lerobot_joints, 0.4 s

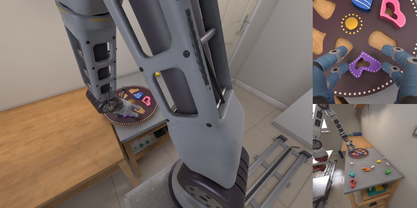R joints -25 23 138 101 -30 53, 726 63 44, 38 -36 -85, -69 -72 0, 63, tips 18 -39 147, 18 39 146, -18 40 146, -18 -40 147. Torso joints 344. Camera 303 149 517, 60 -36 -72, -51 -86 0
{"j1.pos": -25.3, "j2.pos": 22.7, "j3.pos": 138.3, "j4.pos": 100.9, "j5.pos": -30.2, "j6.pos": 52.9, "grip.pos": 50, "thumb_x.pos": 18.4, "thumb_y.pos": -39.5, "thumb_z.pos": 146.5, "index_x.pos": 18.4, "index_y.pos": 39.0, "index_z.pos": 146.4, "middle_x.pos": -18.4, "middle_y.pos": 40.4, "middle_z.pos": 146.5, "ring_x.pos": -18.4, "ring_y.pos": -40.3, "ring_z.pos": 146.6, "t1.pos": 344.1}

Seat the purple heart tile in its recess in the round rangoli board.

{"j1.pos": -25.3, "j2.pos": 22.8, "j3.pos": 138.3, "j4.pos": 100.7, "j5.pos": -30.1, "j6.pos": 53.2, "grip.pos": 59, "thumb_x.pos": 18.4, "thumb_y.pos": -46.5, "thumb_z.pos": 146.5, "index_x.pos": 18.4, "index_y.pos": 46.0, "index_z.pos": 146.4, "middle_x.pos": -18.4, "middle_y.pos": 36.4, "middle_z.pos": 146.5, "ring_x.pos": -18.4, "ring_y.pos": -36.3, "ring_z.pos": 145.6, "t1.pos": 344.1}
